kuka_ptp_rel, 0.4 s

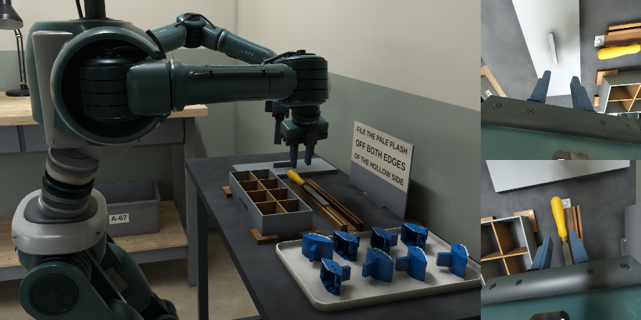R joints 91 4 -102 72 -82 60 -27, 511 97 91, 9 31 -95, 99 4 10, 30. L joints 108 41 -122 86 -73 75 17, 509 262 111, -6 2 -100, -36 -93 0, 36. Torso joints 389. Base. Camera 42 -955 451, 27 92 -30, 96 -28 1

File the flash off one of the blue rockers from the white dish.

R: PTP_REL {A1 3.40, A2 11.15, A3 0.69, A4 12.56, A5 1.86, A6 8.75, A7 -26.66}
L: PTP_REL {A1 -2.96, A2 -7.00, A3 -0.08, A4 -8.07, A5 9.75, A6 0.72, A7 30.76}
